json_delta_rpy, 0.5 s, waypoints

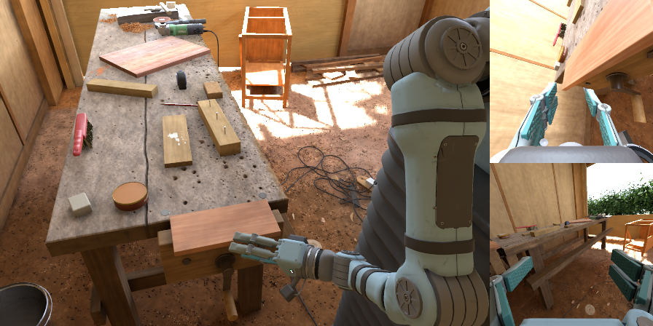R 354 -296 872, 76 64 -7, 63 -77 -11, 120. L 179 421 818, 63 74 -24, 12 -40 -91, 50. Camera -324 556 1449, 77 -21 -60, -26 -97 0

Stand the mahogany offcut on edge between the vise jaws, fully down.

{"right": {"position": {"x": 0.2, "y": 0.2, "z": 0.0}}, "left": {"position": {"x": 13.5, "y": -23.6, "z": -28.8}, "rotation": {"roll": 18.6, "pitch": 6.1, "yaw": -4.7}}}
